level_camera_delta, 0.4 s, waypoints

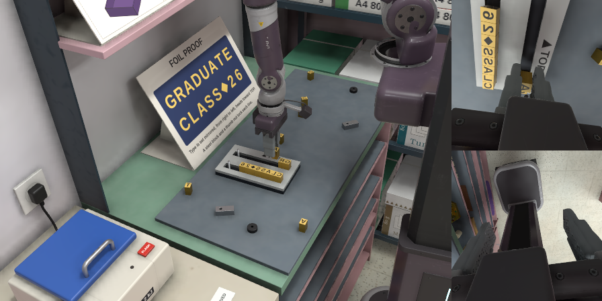R 681 630 1090, 0 100 0, 93 0 -35, 94. L 65 842 1078, 0 100 0, 47 0 88, 17. Base. Camera 1783, -4 61 79, 100 7 0

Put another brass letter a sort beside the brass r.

R500500500 L501521500500499500483 B500500500
